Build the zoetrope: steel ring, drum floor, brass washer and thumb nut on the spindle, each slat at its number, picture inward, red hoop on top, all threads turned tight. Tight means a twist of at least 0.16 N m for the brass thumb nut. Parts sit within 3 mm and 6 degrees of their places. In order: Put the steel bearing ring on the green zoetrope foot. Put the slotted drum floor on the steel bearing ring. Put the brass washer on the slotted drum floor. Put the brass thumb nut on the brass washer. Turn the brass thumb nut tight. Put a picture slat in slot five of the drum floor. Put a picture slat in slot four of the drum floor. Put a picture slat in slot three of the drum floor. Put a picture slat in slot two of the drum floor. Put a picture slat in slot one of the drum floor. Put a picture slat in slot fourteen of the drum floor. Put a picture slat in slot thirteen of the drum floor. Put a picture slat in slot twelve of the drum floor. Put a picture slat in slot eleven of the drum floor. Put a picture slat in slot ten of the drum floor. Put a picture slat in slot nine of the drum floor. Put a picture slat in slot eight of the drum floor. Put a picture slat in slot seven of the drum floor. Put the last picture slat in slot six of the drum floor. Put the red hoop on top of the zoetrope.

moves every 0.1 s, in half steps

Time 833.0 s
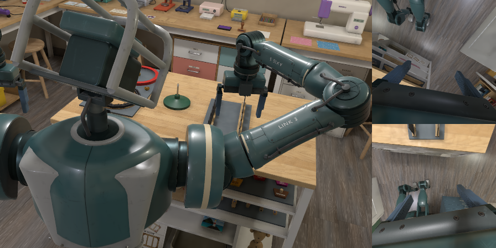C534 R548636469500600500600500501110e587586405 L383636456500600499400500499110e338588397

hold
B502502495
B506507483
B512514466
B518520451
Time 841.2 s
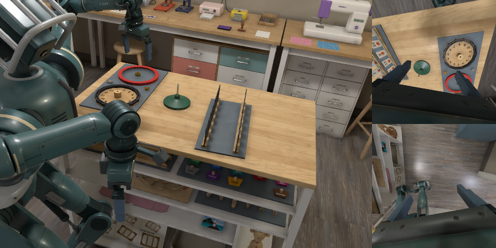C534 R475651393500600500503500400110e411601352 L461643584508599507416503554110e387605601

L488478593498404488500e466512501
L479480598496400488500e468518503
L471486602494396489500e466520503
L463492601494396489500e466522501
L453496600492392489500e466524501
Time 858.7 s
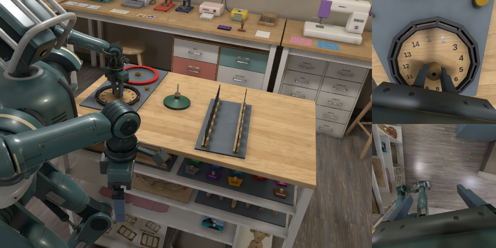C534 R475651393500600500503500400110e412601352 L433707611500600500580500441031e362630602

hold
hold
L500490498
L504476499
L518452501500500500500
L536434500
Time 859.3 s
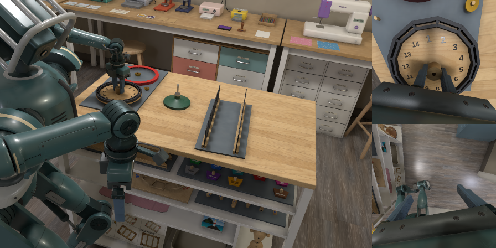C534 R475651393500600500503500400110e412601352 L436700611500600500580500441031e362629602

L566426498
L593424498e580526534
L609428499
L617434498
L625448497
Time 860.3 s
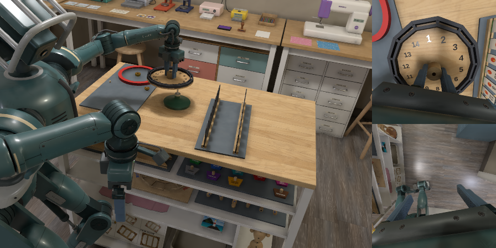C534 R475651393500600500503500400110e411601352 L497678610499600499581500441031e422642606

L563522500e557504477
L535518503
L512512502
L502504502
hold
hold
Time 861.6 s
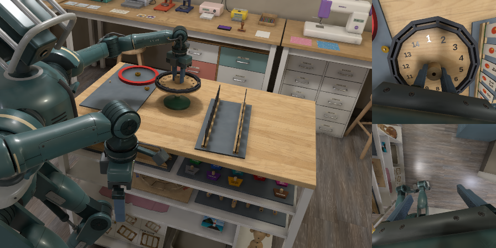C534 R475651393500600500503500400110e411601352 L503684610501600500580499441031e430643603

L500506500
L500506500
hold
hold
hold
L500504500
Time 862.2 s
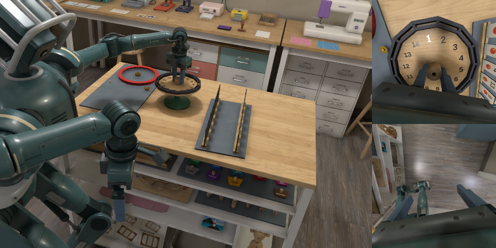C534 R475651393500600500503500400110e411601352 L504685610501600500580499441031e429644603

L500510500
L500514500
L500512500
hold
hold
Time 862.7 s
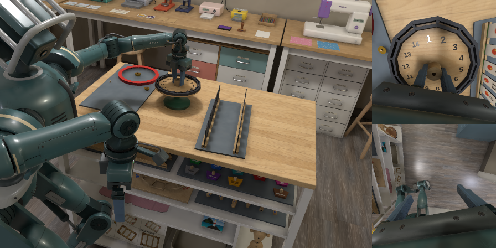C534 R475651393500600500503500400110e411601352 L504687610501600500580499441031e429644603

L500506500494500501500
L500504502490500500500
L498502502497500496500
L498496498507500491500
L498496498511500494500
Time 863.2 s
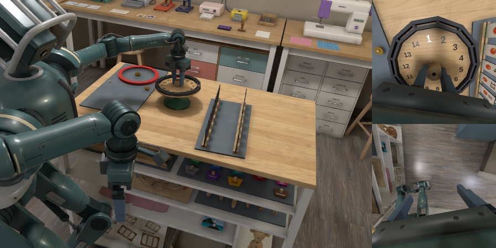C534 R475651393500600500503500400110e411601352 L504687610506600499580495441031e427645604

L500498498512500502500
L500498498508500511500
L502498498502500514500
L502498500494500511500
L502498502489500506500
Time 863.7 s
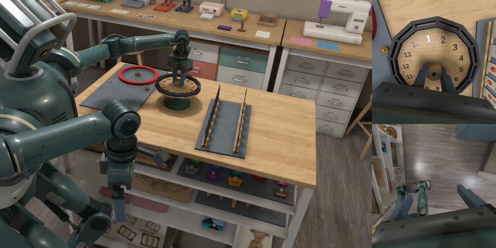C534 R475651393500600500503500400110e411601352 L504687610497600502580503441031e431645602

L500500502488500498500
L498500502491500491500
L498500500501500492500
L498500498510500497500
hold
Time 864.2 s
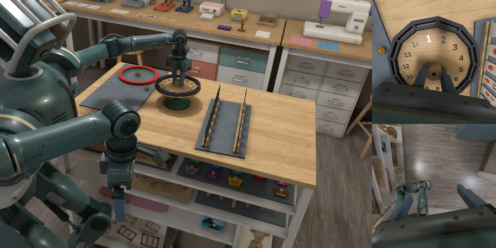C534 R475651393500600500503500400110e411601352 L504688610501600500580499440031e429645603

hold
hold
L500512500
L500524500
L500534500
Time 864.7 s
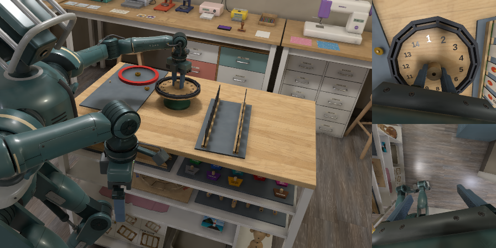C534 R475651393500600500503500400110e411601352 L504691610501600500580499440031e429646603

L500536500
L500528500
L500514500
hold
hold
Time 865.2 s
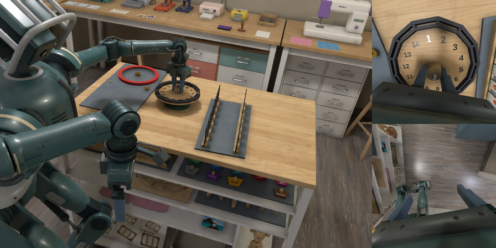C534 R475651393500600500503500400110e411601352 L504696610501600500580499440031e428647603

L500502500500500500519
hold
hold
hold
L500498500
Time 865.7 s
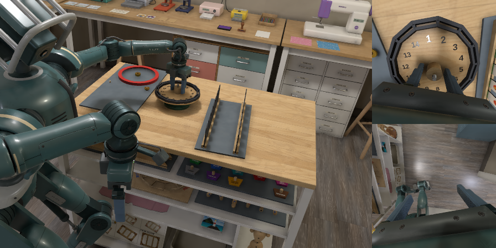C534 R475651393500600500503500400110e411601352 L504697610501600500580499440050e428647603

L500484500
L498466500
L492444503
L483428511500498500490
L461434524500496500500
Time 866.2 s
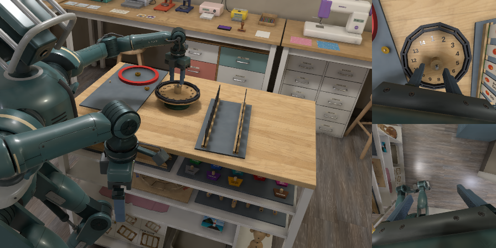C534 R475651393500600500503500400110e411601352 L501683612501600500581499441041e428644604

L437456538500496502500
L419488551500494502500
L406514561500492500500
L404534561500494500500
L406546557500494502500
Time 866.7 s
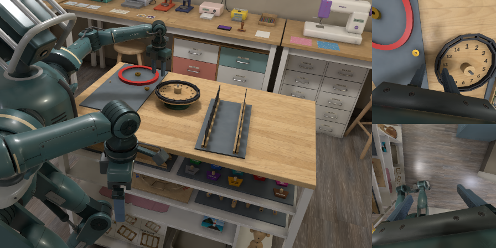C534 R475651393500600500503500400110e411601352 L478685626501600500584500446040e407641610

L420554549
L437556540498498500500
L460546526
L480532513500498500500
L493518505
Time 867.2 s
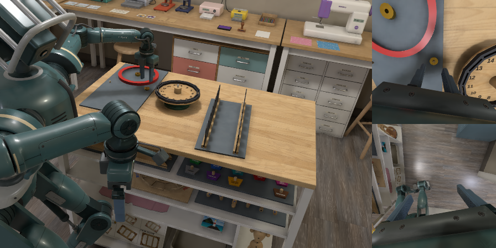C534 R475651393500600500503500400110e411601352 L465697634500600499585499448040e394638610

hold
hold
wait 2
L502512502
L503526504
L503542504
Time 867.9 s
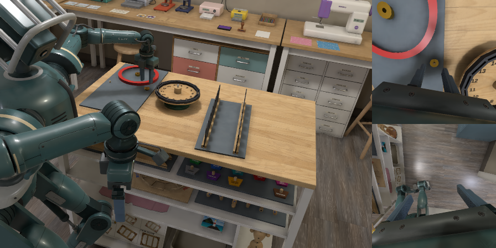C534 R475651393500600500503500400110e411601352 L465700635500600500585499448040e394638610

L502548502
L502540500
L500524500
hold
hold
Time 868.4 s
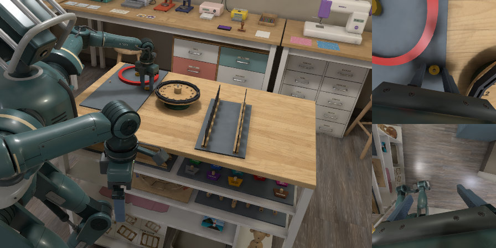C534 R475651393500600500503500400110e411601352 L466708635500600500585500448040e396639610

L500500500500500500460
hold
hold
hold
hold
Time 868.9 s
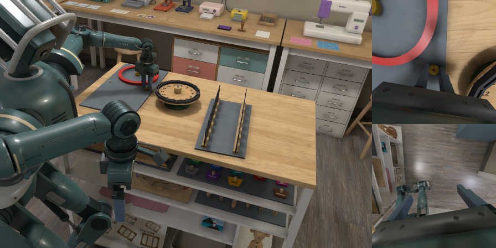C534 R475651393500600500503500400110e411601352 L466708635500600499585500448024e396639610

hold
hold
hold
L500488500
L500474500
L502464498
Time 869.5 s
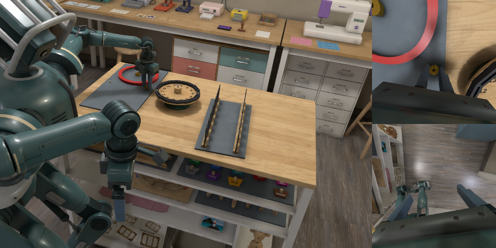C534 R475651393500600500503500400110e411601352 L466705635500600500585500448023e395639610

L509458495500498500500
L526442484500492500500
L544426471500486500500
L566424457500480500500
L585430445500474502500
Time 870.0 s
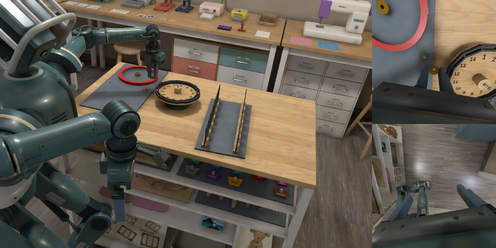C534 R475651393500600500503500400110e411601352 L475689629501600500590499456023e402640610

L599448436498472502500e599510487
L605468433500472500500e604506476
L594490439500476500500e589508472
L577512448500482500500
L554518467500490498500
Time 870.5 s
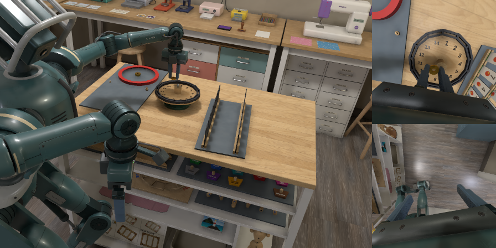C534 R475651393500600500503500400110e412600352 L500682612500600500598500479023e427643604

L528520484
L509514495
hold
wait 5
L500500500
L500502500
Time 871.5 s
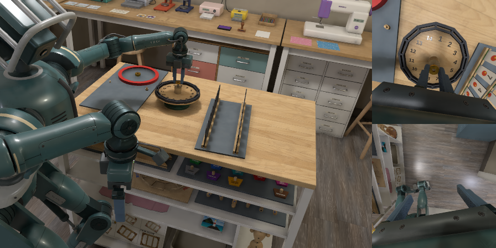C534 R475651393500600500503500400110e412600352 L504685610500600500598500480023e430644603

L500506500
L500510500
L500510500
L500508500
hold
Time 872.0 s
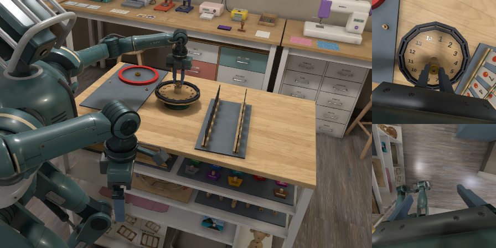C534 R475651393500600500503500400110e412600352 L504687610500600500598499480023e430645603

L500502500
hold
hold
L500504500
L500506500
L500510500
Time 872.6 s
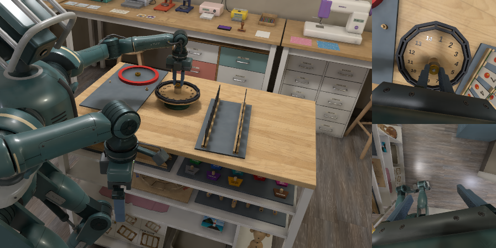C534 R475651393500600500503500400110e412600352 L504688610500600500598500480023e430645603

L500514500
L500512500
L500510500
hold
hold
L500508500494500501500
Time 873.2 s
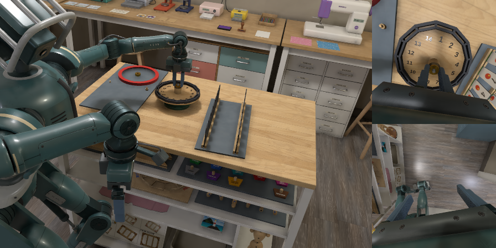C534 R475651393500600500503500400110e412600352 L504689610501600500598499480023e430646603

L500506502490500500500
L500504502495500497500
L498504500505500491500
L498504498511500494500
L500504498515500504500
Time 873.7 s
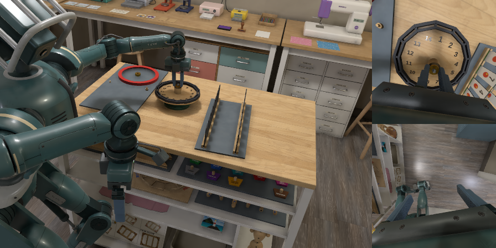C534 R475651393500600500503500400110e412600352 L504689610505600500598495480023e427646604

L502504498510500511500
L502504498500500514500
L502502500492500511500
L502500500487500506500
L500500500488500498500
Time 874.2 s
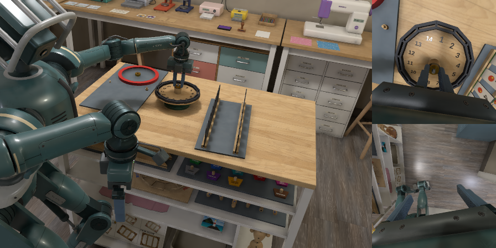C534 R475651393500600500503500400110e412600352 L504690610496600499598504480023e432646601

L500500500493500491500
L500502500501500492500
L500504498508500497500
L500504498508500499500
hold
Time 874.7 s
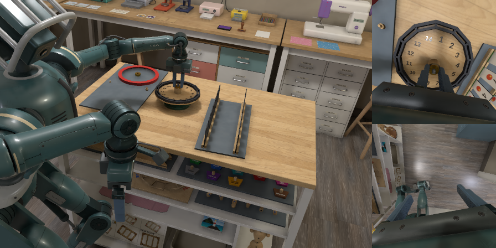C534 R475651393500600500503500400110e412600352 L504690610501600500598499480023e429646603

hold
L500500500500500500519
hold
hold
hold
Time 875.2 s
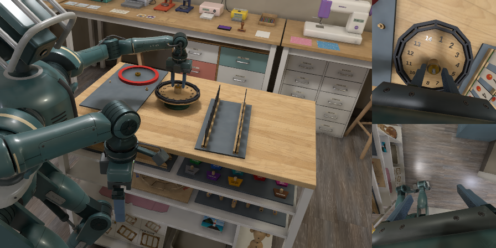C534 R475651393500600500503500400110e412600352 L504690610501600500598499479042e429646603

L500498500
L498486500
L497470505
L486456516
L473452533500502502497
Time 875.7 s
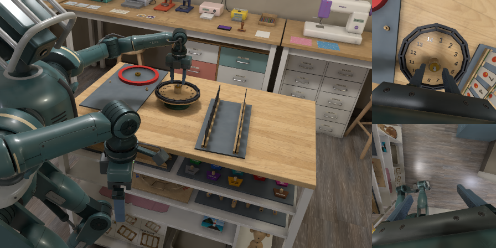C534 R475651393500600500503500400110e412600352 L503685612501600500598499479042e429644603

L452464554
L435482575500502500500
L424502586500504500500
L419514591500506500500
L421522591
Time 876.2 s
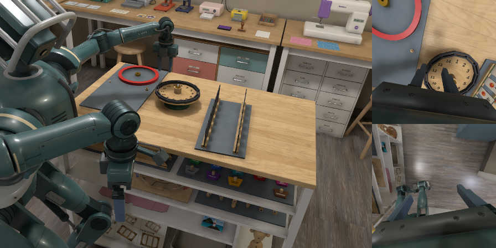C534 R475651393500600500503500400110e412600352 L487681629500600500597500477039e415642608

L421526591500504500500
L421526591500504500500
L421526591500504500500
L421526591500504500500
L423528589
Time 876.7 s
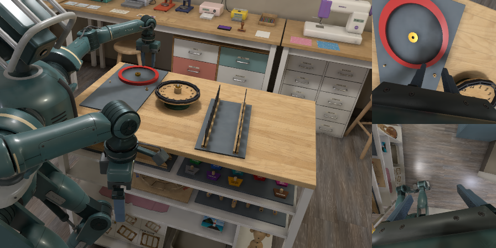C534 R475651393500600500503500400110e411600352 L463688657501600499596499473039e405640610

L431530579502502502500
L443532565
L462530544
L481522521
L493512509
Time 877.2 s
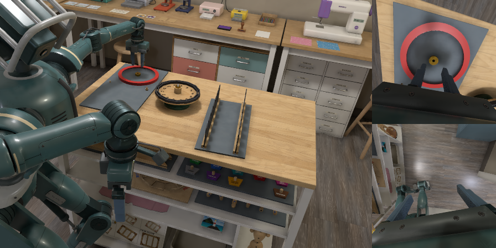C534 R475651393500600500503500400110e411600352 L450696672500600499596500472039e408642610

hold
hold
hold
hold
L502516500
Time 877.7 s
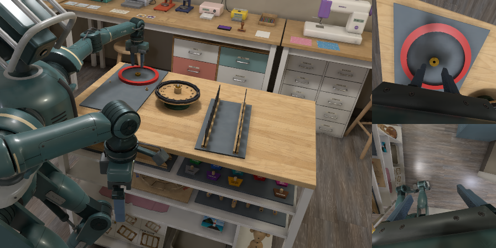C534 R475651393500600500503500400110e412600352 L450696672500600500596500472039e409642609

L502534502
L502554502
L502562502
L502550502
L500530500
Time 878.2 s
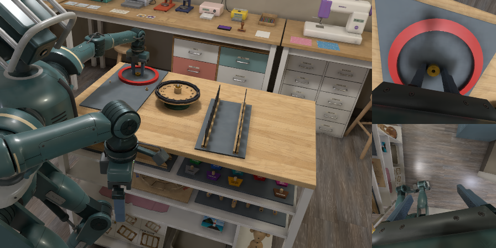C534 R475651393500600500503500400110e412600352 L450709672500600500596500472039e412646609

L500514500
hold
hold
L500502500500500498461
hold
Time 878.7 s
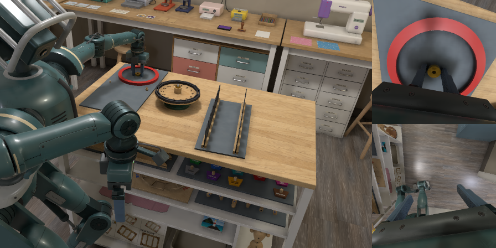C534 R475651393500600500503500400110e412600352 L450710672500600500596500472032e412647609

hold
L506502499500502500500
hold
hold
hold
L502490500
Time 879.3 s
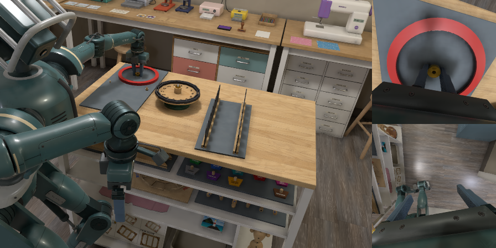C534 R475651393500600500503500400110e412600352 L450710672500600500596500471029e412647609

L502478498
L503468495500496500500
L510464486500490500500
L529458465500476500500
L548450444498460500500
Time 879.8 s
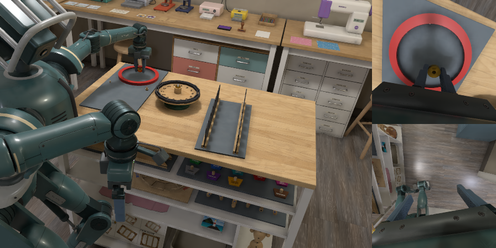C534 R475651393500600499503499400110e412600352 L455701667500600500599500484029e407643610

L567448421498444500500
L581452407498434500500
L586454400498428500500
L586456398498426500500
Re500500502 L587456398498426498500e543500493
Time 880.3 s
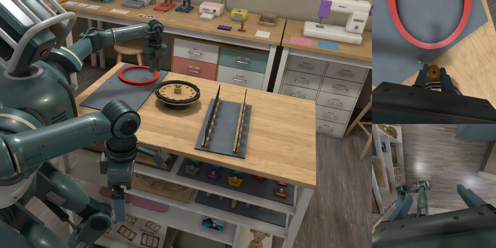C534 R475651393500600499503499400110e412600352 L477688641500600500589500546029e408642610

L587458398498428498500
L589464397498434500500
L588476400498442500500
L579492409498456500500
L561508426498472500500
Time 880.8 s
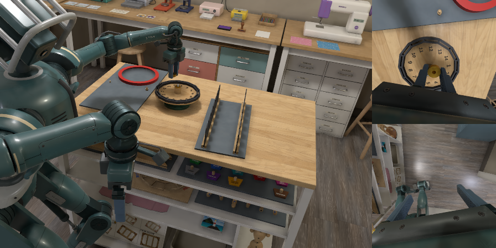C534 R475651393500600500503500400110e411600352 L499681615500600500555500583029e425643605

L541518451
L522520474
L509512491
hold
hold
hold
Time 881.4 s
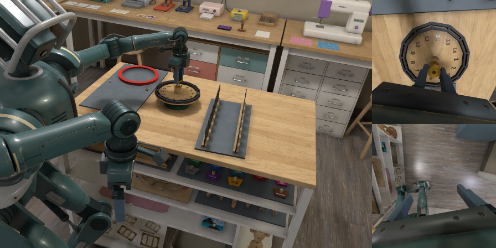C534 R475651393500600500503500400110e411600352 L504685610500600499553500585029e430645603

hold
L500500500
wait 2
L500502500
L500504500
L500508500
L500510500
L500510500
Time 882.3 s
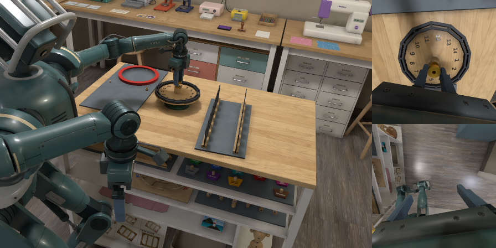C534 R475651393500600500503500400110e411600352 L504686610500600499553501585029e430645603

L500508500
hold
hold
hold
L500502500
L500504500
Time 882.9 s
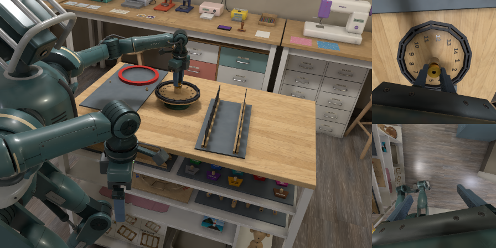C534 R475651393500600500503500400110e411600352 L504688610500600499553500585029e430646603

L500504500
L500504500
hold
hold
L500500500500546500500
